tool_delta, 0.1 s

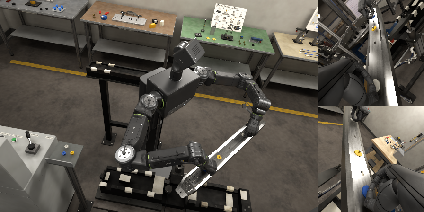R 330 950 483, 0 100 0, 100 0 3, 0, tips 14 33 91, 16 45 92, 5 38 53, -9 36 47, -18 35 43. L 595 966 718, 0 100 0, 37 0 93, 0, tips 15 -33 91, 16 -45 92, 5 -38 52, -8 -36 47, -18 -35 43. Base. Camera 1287, 8 73 68, 99 -11 0

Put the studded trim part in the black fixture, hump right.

R501500499500500500500t506522483i505480482m500500500r500500500l501499501 L501501499500500500500t506478483i505520482m500501501r500501500l501501501 B507502464
